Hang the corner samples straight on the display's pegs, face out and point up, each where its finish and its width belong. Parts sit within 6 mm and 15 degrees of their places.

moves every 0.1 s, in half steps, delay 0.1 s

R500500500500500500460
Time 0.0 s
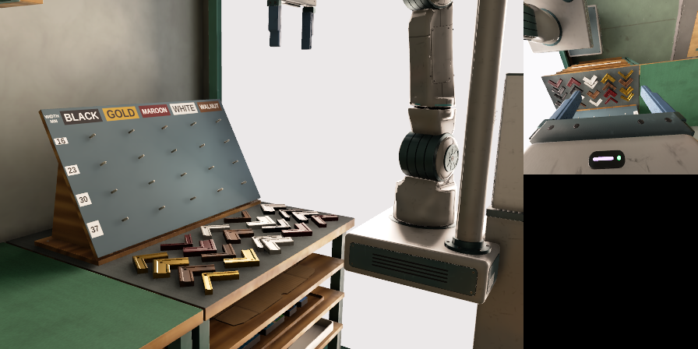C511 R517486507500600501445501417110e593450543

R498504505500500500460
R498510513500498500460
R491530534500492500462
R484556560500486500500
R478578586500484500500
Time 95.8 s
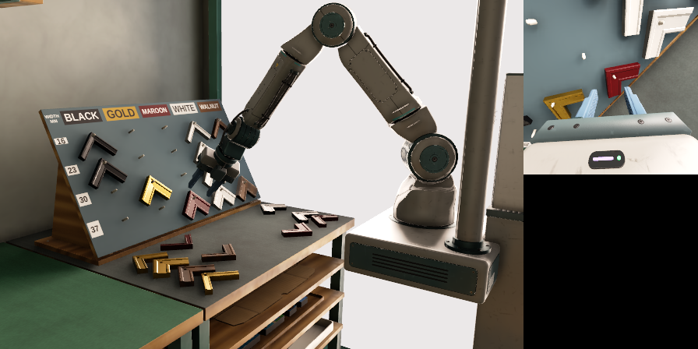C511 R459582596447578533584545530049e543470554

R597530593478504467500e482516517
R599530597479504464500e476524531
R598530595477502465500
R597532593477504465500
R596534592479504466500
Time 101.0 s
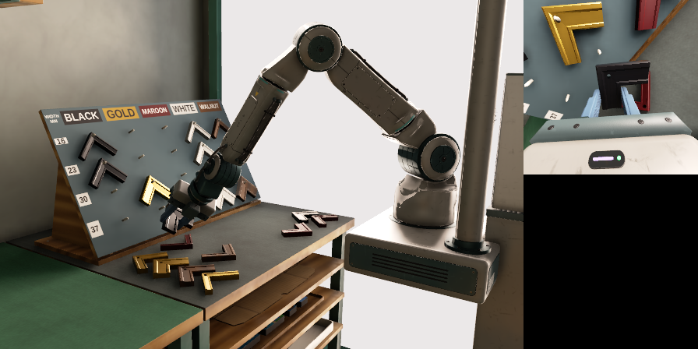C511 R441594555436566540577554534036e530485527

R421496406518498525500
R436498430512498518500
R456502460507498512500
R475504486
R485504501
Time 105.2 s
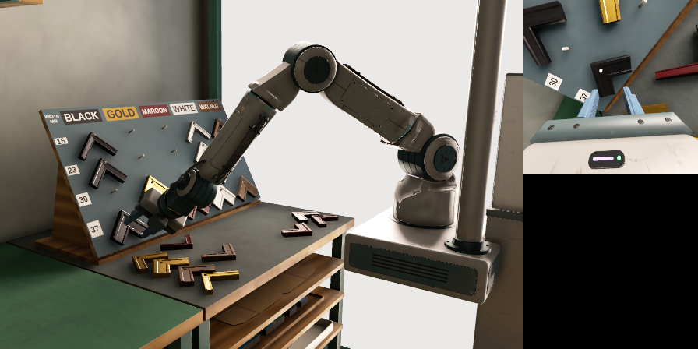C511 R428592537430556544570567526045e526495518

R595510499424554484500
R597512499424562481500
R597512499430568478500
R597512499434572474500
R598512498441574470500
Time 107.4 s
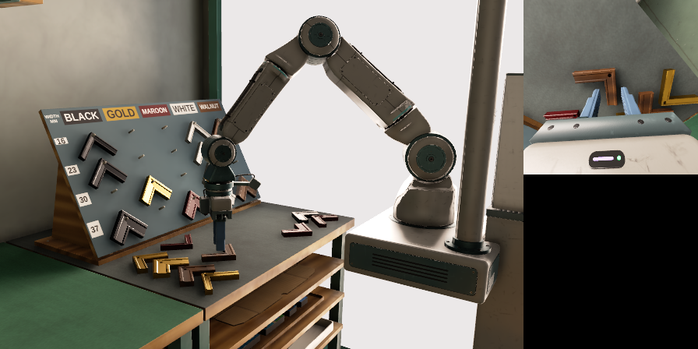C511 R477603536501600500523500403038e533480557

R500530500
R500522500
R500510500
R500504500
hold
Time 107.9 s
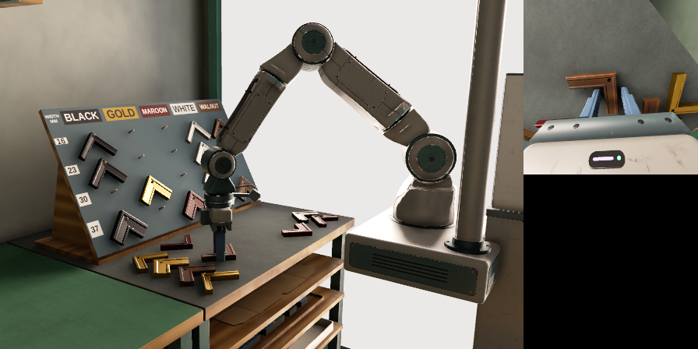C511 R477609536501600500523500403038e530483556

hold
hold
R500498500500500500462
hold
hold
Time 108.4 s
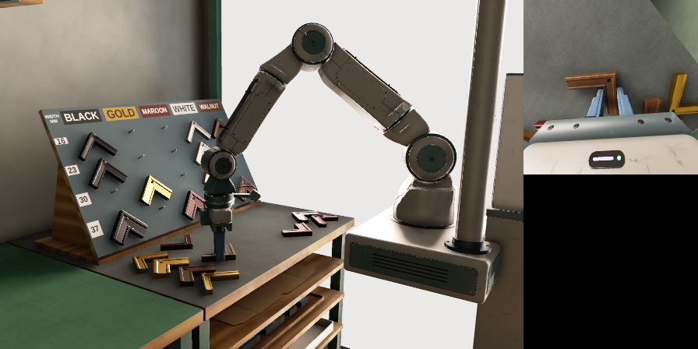C511 R477609536501600500523500403022e530483556

hold
R501496502
R503488501
R503474501
R501462502501502502500
R499454516502512504500
R503450539504526507500
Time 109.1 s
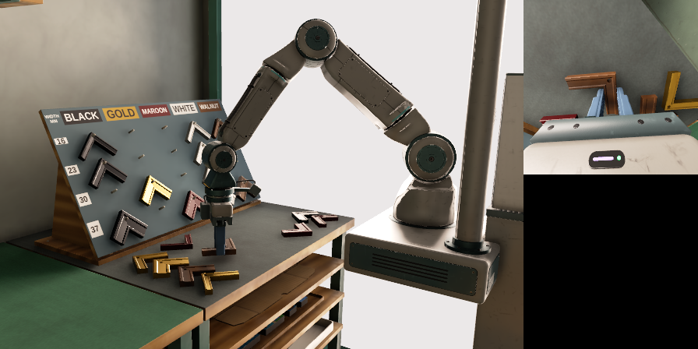C511 R477605537500600500523500403022e533480557

R504448571506548515500
R507450603508570523500
R508456622507584530500
R509458631503590535500
R508458634500590538500
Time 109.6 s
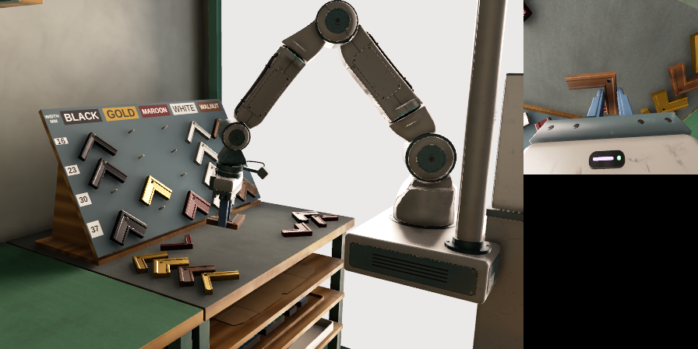C511 R479592557486599508475504403022e545469556

R509458636495590541500
R509458636489586544500
R509458636486584546500
R510458635482582548500
R509458633477580551500
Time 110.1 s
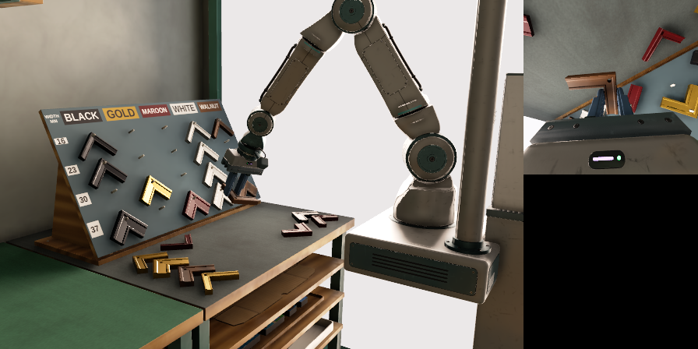C511 R480582591462590522416477451022e556462557

R511458632474576553500
R511460628472572553500e540498576
R511460623469566553500e541502578
R510460621466562556500e545508580
R510458626463562558500e550514586
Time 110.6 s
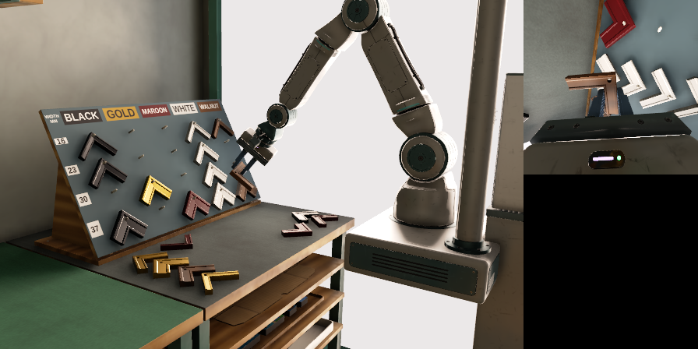C511 R483571624443574535427435519022e565461573

R509458629459558560500e557522594
R508460627458554561500e559530598
R507466621459548560500e561538597
R504472606463540554500e555542586
R500482577475524538500e536536563
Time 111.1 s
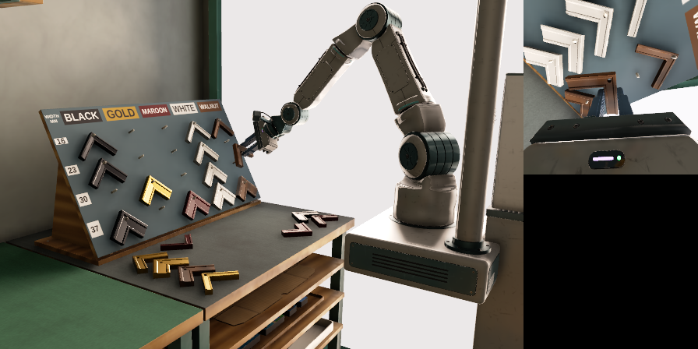C511 R484561656429555544487428569022e579468597

R494494544486512521500e516524539
R491500518
R493504508498502501500
R496504505
R496502502
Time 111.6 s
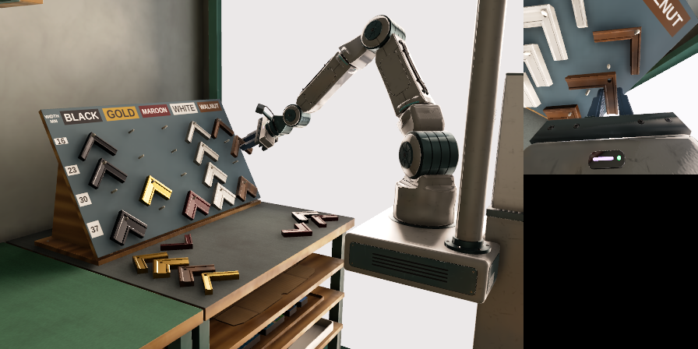C511 R483559668425547546509438578022e584473607

R498502501
hold
hold
R497500499
R494496497
R488492495
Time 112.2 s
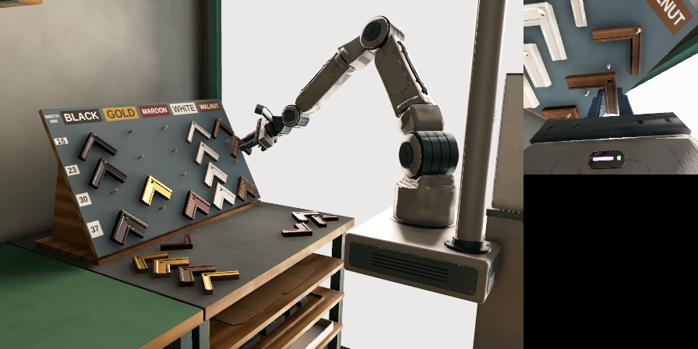C511 R482559668425547546509438578022e583474607

R483490493
R479494495502500499500
R480500501
R485506506
R487510509
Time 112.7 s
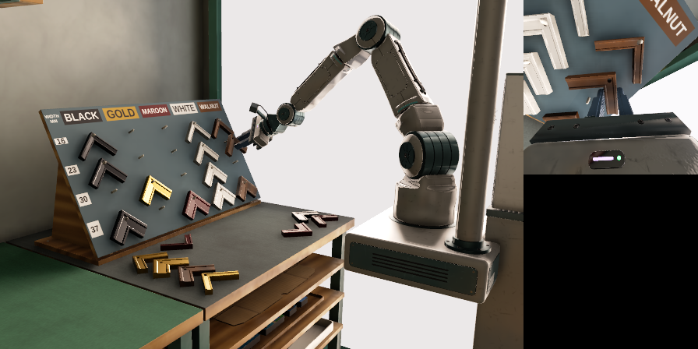C511 R478558667425547546508437577022e580474606

R485510510
R482510509
R486508508
R492506506
R495504503499500498500
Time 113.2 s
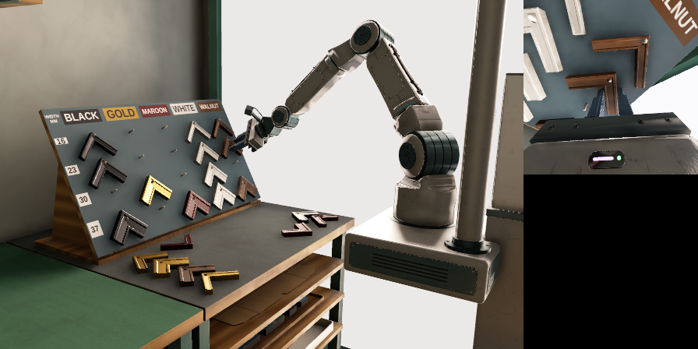C511 R474560670425547547509437577022e576477608

R496502502
hold
hold
hold
R500500500500500500510
R500500500500500500509
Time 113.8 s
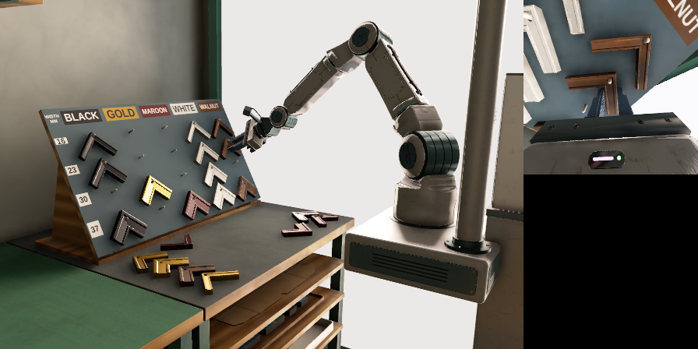C511 R473561670425548546508437578022e576477608

hold
hold
R505498497
R511494494
R518488488
R526482481
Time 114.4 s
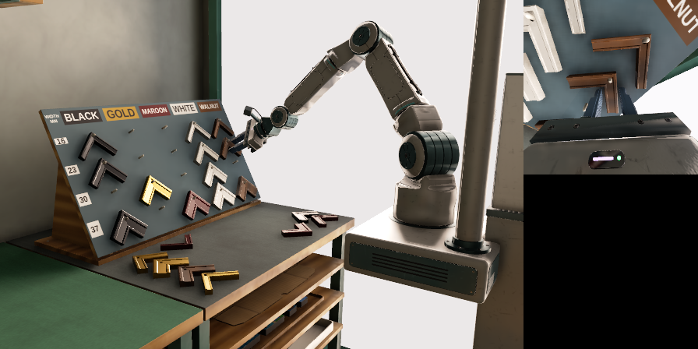C511 R474561670425548546508437578031e576477608

R526484468507494492500
R518492449515486481500
R500510423526474464500
R482526403537462446500
R470536392542450439500
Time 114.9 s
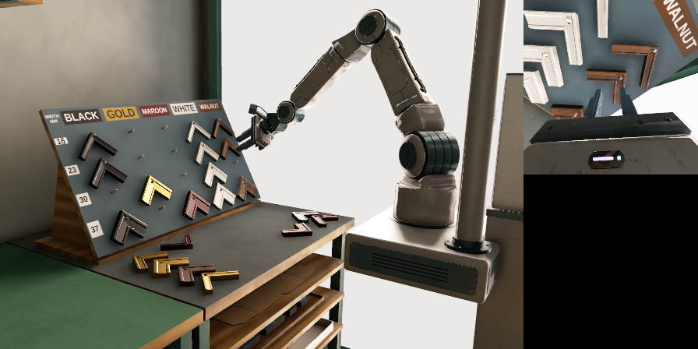C511 R479559659428553545492430571031e577469599

R466538389541444437500
R467540391540442438500
R464540385538436439500
R462542382536432440500
R466544385533428442500
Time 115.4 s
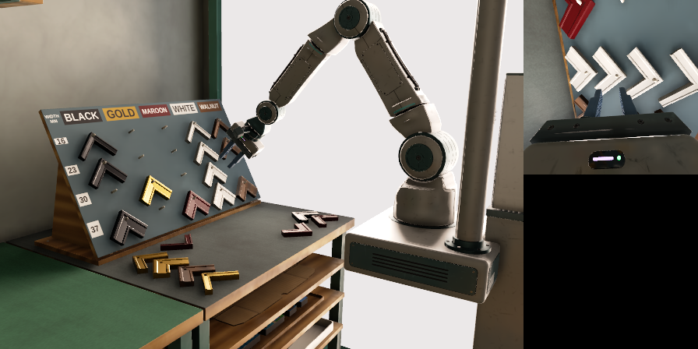C511 R471569631442574535429433522031e559465577

R466544385527426445500
R466542385524422447500
R466540385521418450500
R465540383516416453500
R466540385512416455500
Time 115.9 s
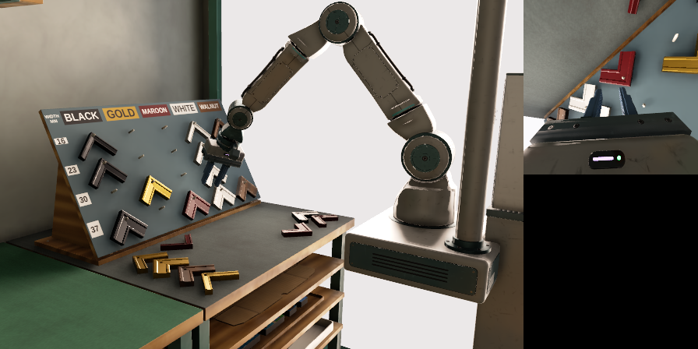C511 R463580601463590523415477452031e549469570

R466540385507414458500
R468542384503410460500
R468544384498410462500
R469546390496412466500
R472546400492420472500
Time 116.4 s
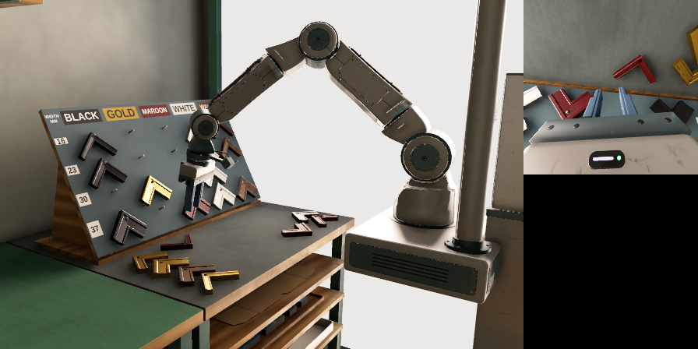C511 R454590571486599509473505404031e535483574

R478542421491436480500
R487532450493458488500
R493522474496478493500
R498514492
R499508498
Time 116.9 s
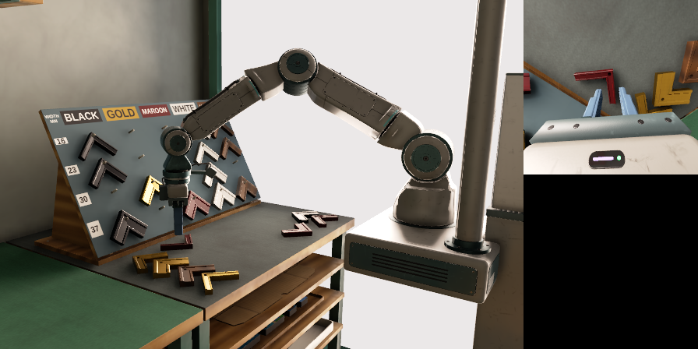C511 R449599553501600501522500402031e523498573

hold
hold
hold
R501506502499500503500
R502512504
R502522504
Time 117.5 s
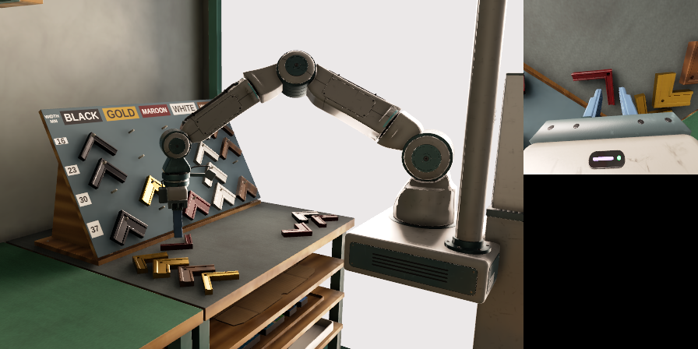C511 R449601553501600500523500403031e523499573

R499528503
R500532500e492520506
R501530502
R501522502
R500512500
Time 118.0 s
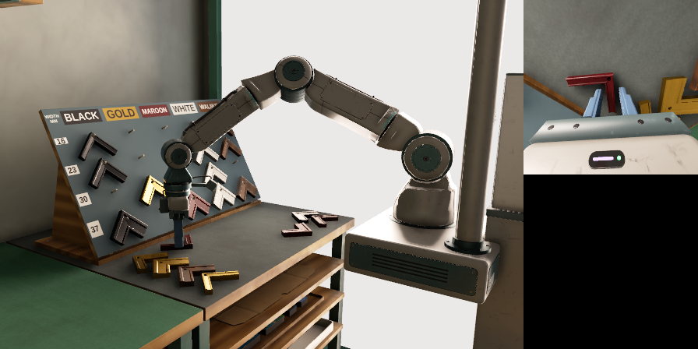C511 R449608554500600500523500403031e521503574

hold
hold
R500500500
hold
R500500500500500500469
hold
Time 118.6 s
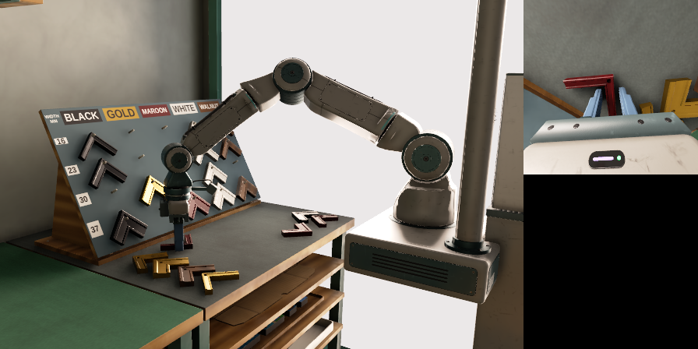C511 R449610554500600500523500403031e520504574

hold
hold
R500498500
R500490500
R500480500
R501468502
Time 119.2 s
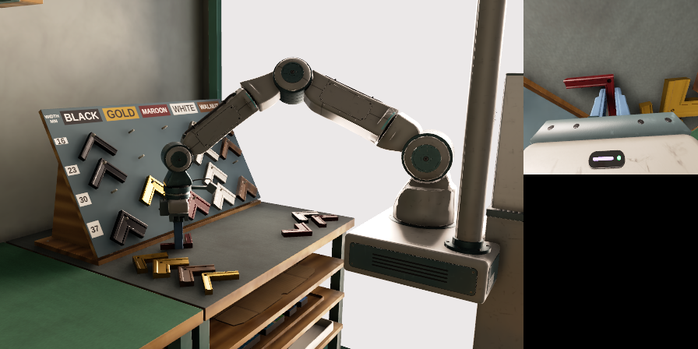C511 R449608554500600500523500403015e521503574

R500458504501504502500
R499446512503520505500
R499436523506538511500
R500430538506560520500
R499430553508578528500
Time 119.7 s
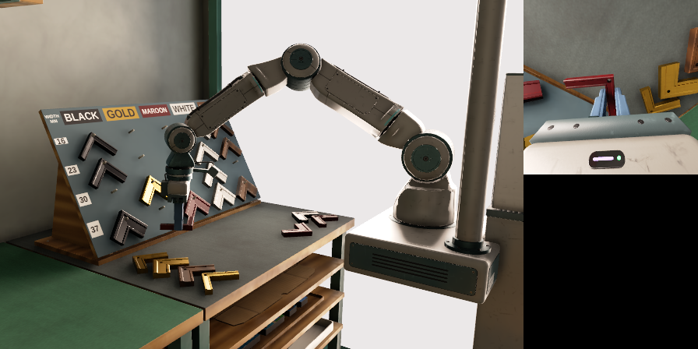C511 R449595557495600503504503400015e525495573

R498432560503588532500
R496432561501590536500
R497434563496588539500e549442469
R497434563493588542500e546448467
R495436564488586545500
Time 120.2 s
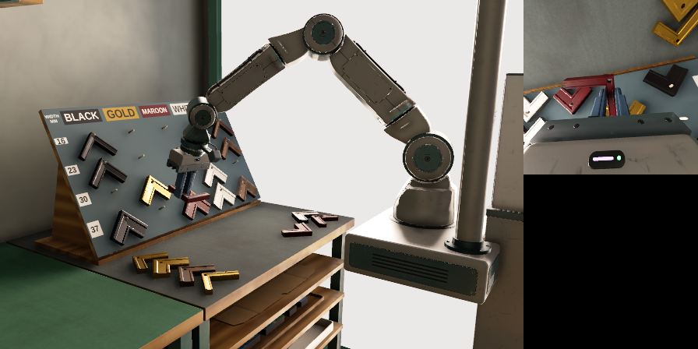C511 R448578572471594517433493426015e538477565

R494436562484584547500
R495438564479582550500
R494440565475580552500
R494442565470576554500
R492442566469574557500
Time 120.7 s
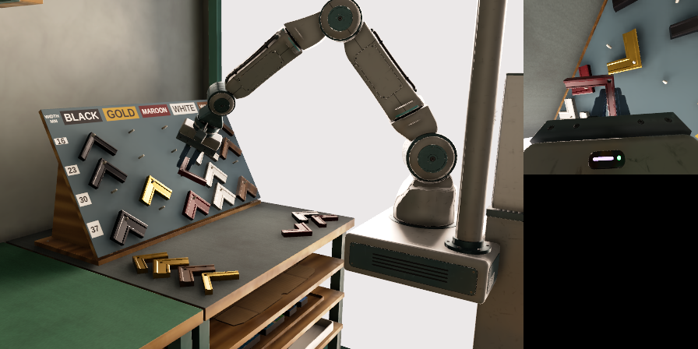C511 R447562589450581530414449493015e547467556

R492442566466570559500
R491444564462566561500
R491446568457562564500
R489450569457558564500
R487454566458550561500
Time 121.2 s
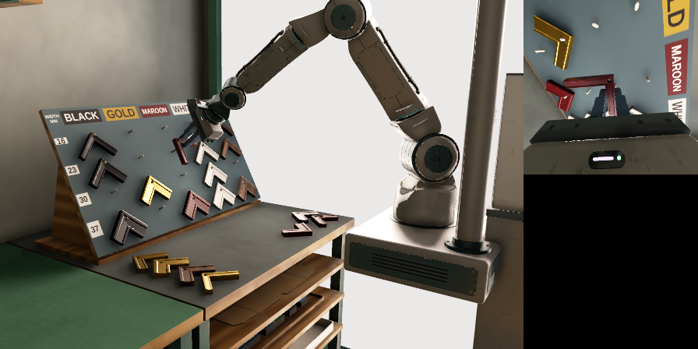C511 R444548606432561541466425557015e549466546

R484462556463540554500
R487478543475526538500
R487492527486514521500
R489502513493506508500
R490504507
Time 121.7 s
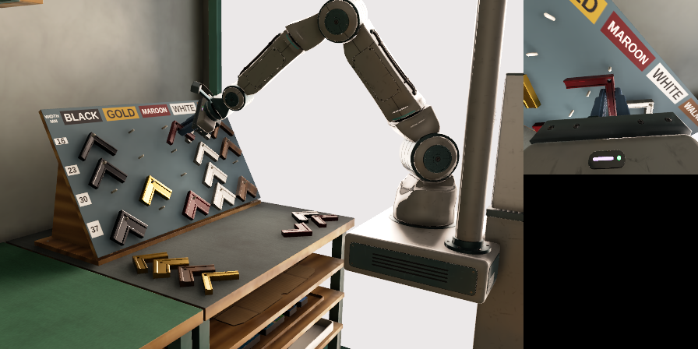C511 R441541617425547546508437577015e547467549

R493504504
Re501500511
hold
R501500502
hold
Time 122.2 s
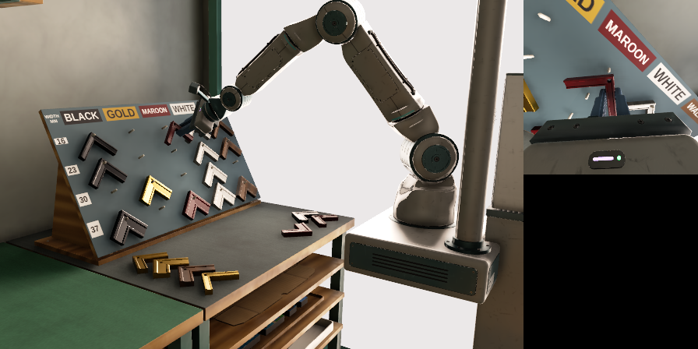C511 R440542618425547546509438578015e546468551

hold
hold
R496496497
R491494496
R488494495501502497500
R487498498
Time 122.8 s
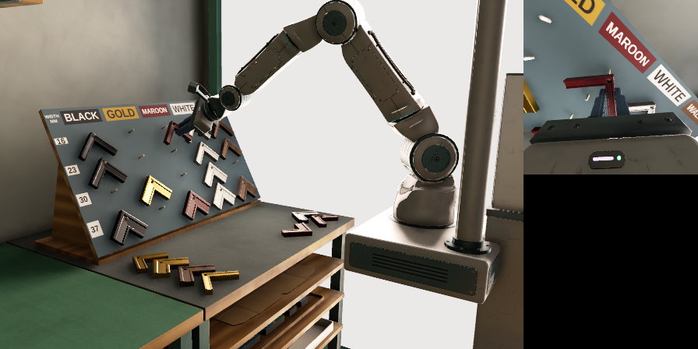C511 R439542618425547546509438578015e546468551

R487502500
R487508509
R485508510
R485510510
R485510510
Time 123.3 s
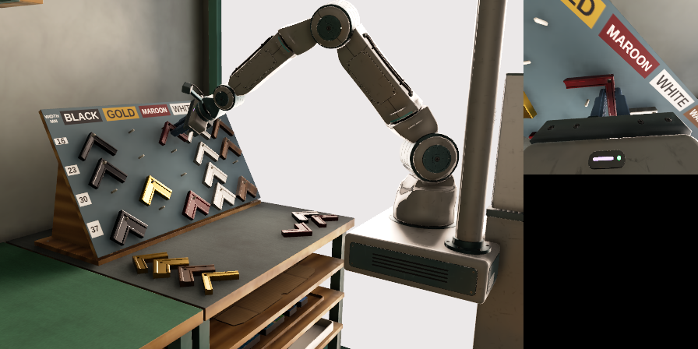C511 R435542618426548547509437577015e543470550

R487510509
R489506506
R495504503
hold
hold
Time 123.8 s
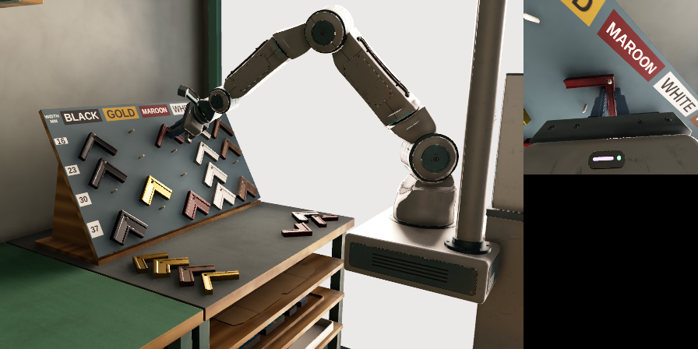C511 R432544620426548547509437577015e540473552

hold
R500500500499500498527
hold
R500500500500500500500
hold
R504496498
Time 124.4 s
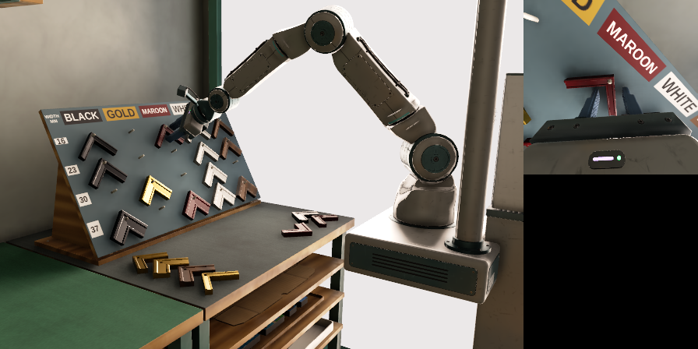C511 R432545620426548547509438578042e540473553

R509492495
R518488488
R527484483
R541486478507494492500
R556498473514486479500
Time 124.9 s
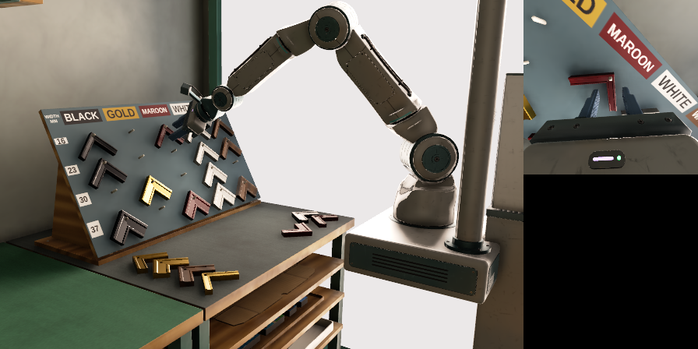C511 R435543618426548547509438578042e543470550

R568516471526474464500
R578536468536462449500
R585552468542450439500
R586560470542444435500
R587562472540438435500
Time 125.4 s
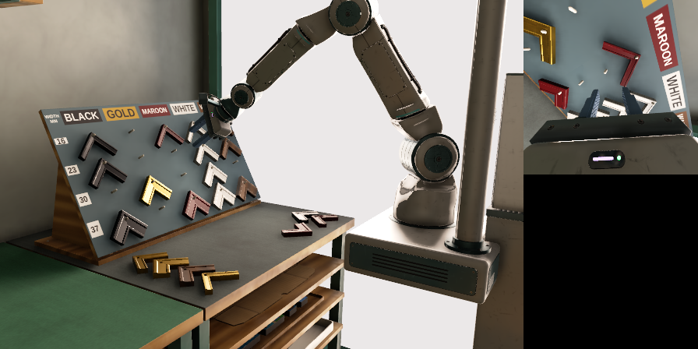C511 R453548610433562542466425556042e554463548

R586562470537434437500
R588560469533430439500
R588558469530428441500
R588558469527424445500
R589560467524422447500
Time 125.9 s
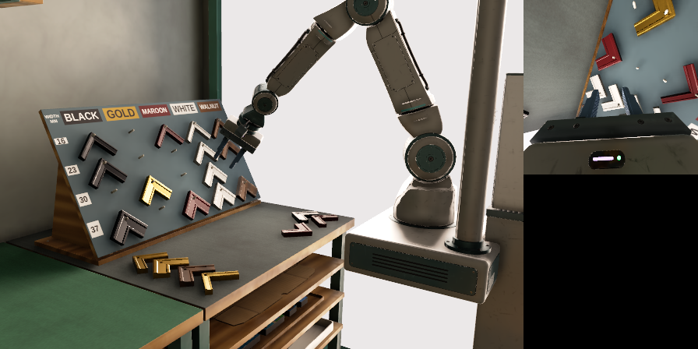C511 R476564603451582531413450493042e565458558

R589560467518418449500
R587558467515416451500
R588558469510414454500
R590558468507412458500
R590558468503410460500e514512556
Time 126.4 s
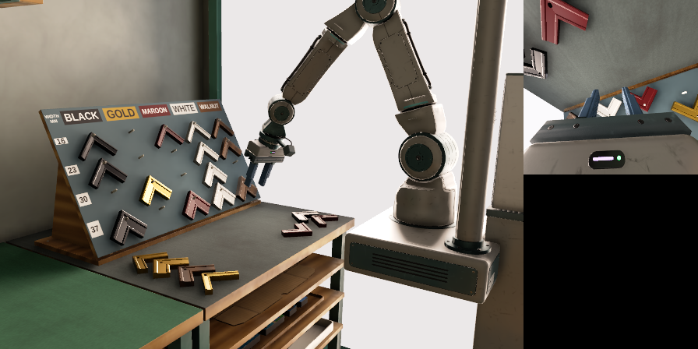C511 R499579595473595518432494427042e571458569

R589560467498408462500e507518560
R583562469494412467500e499524562
R577562470492418472500e492528558
R559552478493436479500
R536540487493462488500
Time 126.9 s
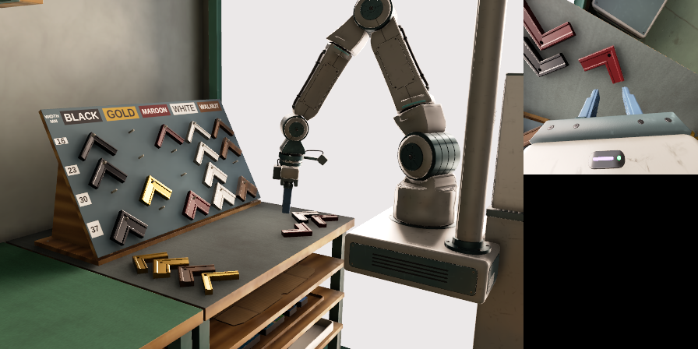C511 R521594587495600503504504400042e572462583

R517526493496482493500
R508514498
R502506499
hold
hold
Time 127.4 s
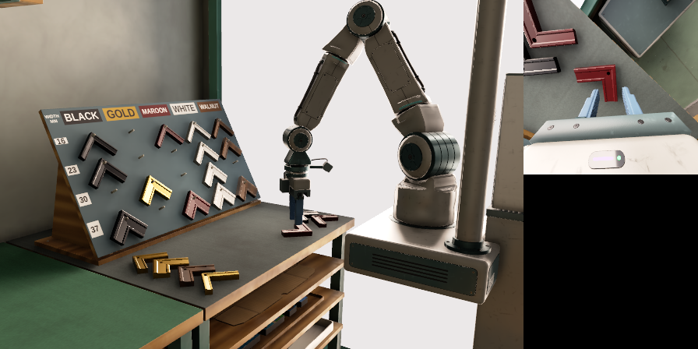C511 R526601585501600500523500403042e570466588

hold
R498506501
R499514503
R499522503499500503500
R501528502
R500532500
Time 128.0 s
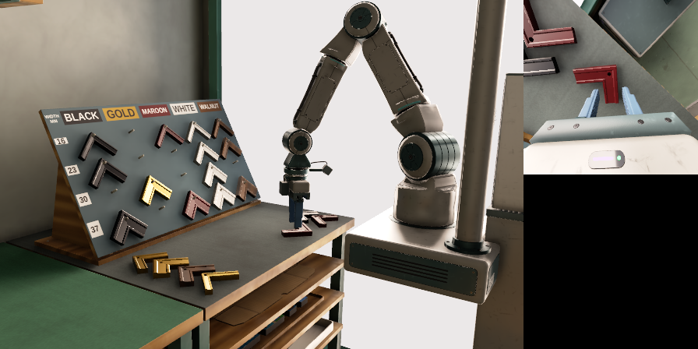C511 R526603585501600500523500403042e568467589

R500532500
R500522500
R500512500
hold
hold
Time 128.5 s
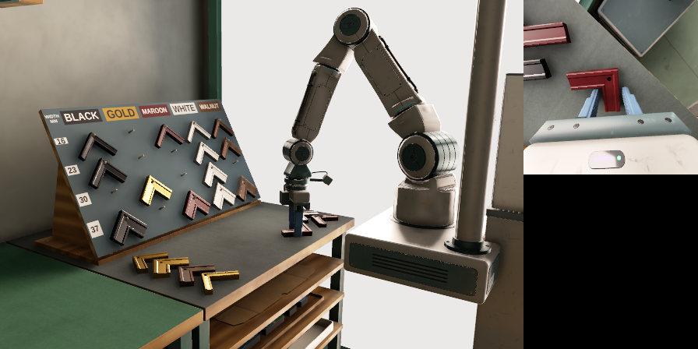C511 R526610585500600500523500403042e562471590

hold
R501500502500502500460
R500500500500502500460
R500500500500500500466
hold
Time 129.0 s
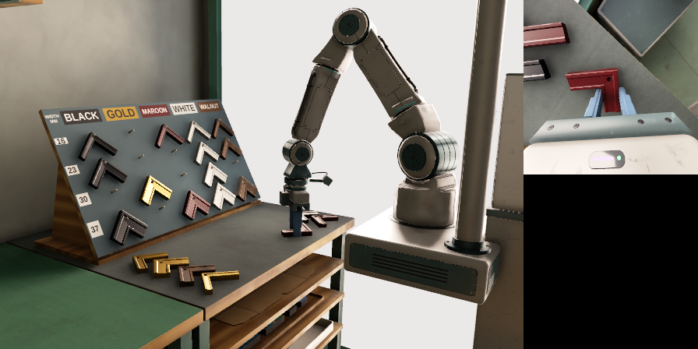C511 R526610585500600500522500402029e561471590

R500498500
R500490500
R500482500
R500470500
R496460502501504502500
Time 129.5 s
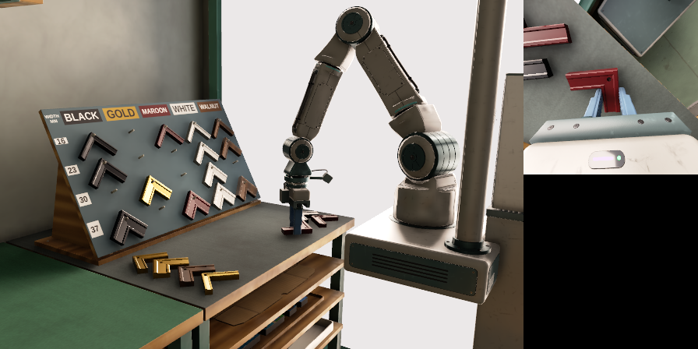C511 R526607585500600500522500403029e563470590

R487454505503520505500
R472454508506538511500
R456462515506560520500
R441470520508578528500
R433474524503586532500
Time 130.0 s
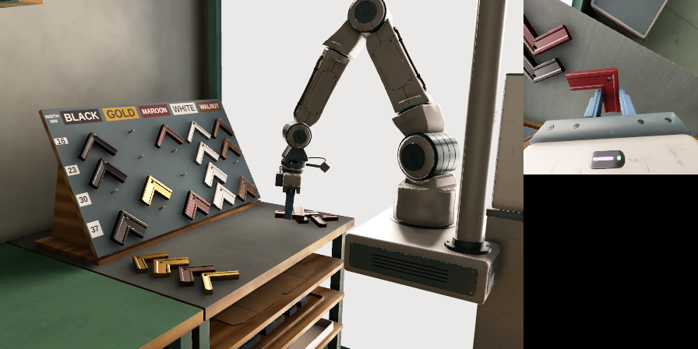C511 R519597588490599505489504401029e569463583

R431476523501588536500
R437478522497584538500
R441478520495578537500
R439478521491576539500
R435476523487580543500
